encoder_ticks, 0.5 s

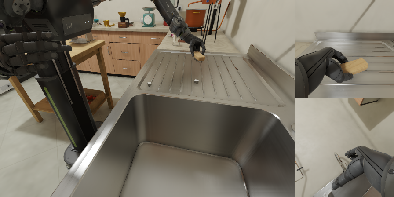R joints -40 18 45 142 71 -13 45, 367 -378 1138, 86 51 -2, 48 -79 38, 81, tips 13 -10 103, 18 89 104, 3 90 105, -11 90 102, -24 88 86. L joints 105 36 -143 84 1 -10 174, 661 186 957, 21 -62 -76, -95 -32 0, 29, tips 13 -15 105, 20 -57 105, 7 -56 105, -8 -34 48, -18 -34 43. Torso joints 766. Camera 592 -592 1203, -21 78 -58, 97 25 -2
1596,2258,2565,3668,2861,1896,2561,81,13,-10,103,18,89,104,3,90,105,-11,90,102,-24,88,86,3239,2456,417,3004,2054,1930,4023,29,13,-15,105,20,-57,105,7,-56,105,-8,-34,48,-18,-34,43,766

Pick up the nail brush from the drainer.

1597,2258,2566,3668,2860,1894,2562,81,13,-10,103,18,89,104,3,90,105,-11,90,102,-24,88,86,3252,2380,451,3170,2337,1525,4004,14,18,-59,83,17,-34,96,4,-33,93,-9,-35,47,-18,-34,44,766
